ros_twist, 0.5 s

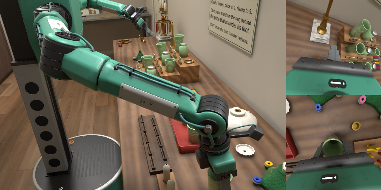R 520 -812 829, 18 0 -98, -2 -100 0, 57. L 560 356 945, 66 -25 -70, -9 -96 27, 0. Base. Camera 295 -1222 1313, 10 89 -46, 99 -14 -6

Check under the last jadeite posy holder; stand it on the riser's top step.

right_twist: {linear: {x: 0.000, y: 0.004, z: 0.077}, angular: {x: 0.00, y: 0.00, z: 0.00}}
right_gripper: {position: 0.046}
left_twist: {linear: {x: 0.000, y: 0.000, z: 0.000}, angular: {x: 0.00, y: 0.00, z: 0.00}}
left_gripper: {position: 0.001}
cmd_vel: {linear: {x: 0.000, y: 0.000}, angular: {z: 0.000}}
